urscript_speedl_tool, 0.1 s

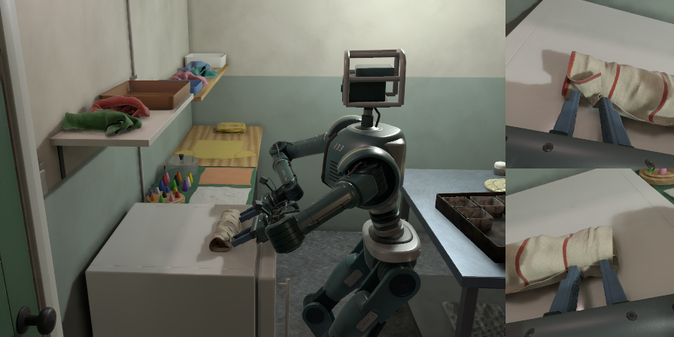R -35 745 1664, -86 51 6, 8 1 100, 28. L -55 745 1476, -85 51 8, 9 0 100, 28. Base. Camera 773, 0 32 95, 100 0 0

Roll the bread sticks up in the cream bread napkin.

speedl(in_tool([-0.015, 0.003, -0.044, 0.01, -0.10, 0.01]), a=5) # right
rq_move(186) # right
speedl(in_tool([-0.017, -0.004, -0.046, 0.01, -0.11, 0.03]), a=5) # left
rq_move(186) # left
set_base([0.000, 0.000, 0.00])
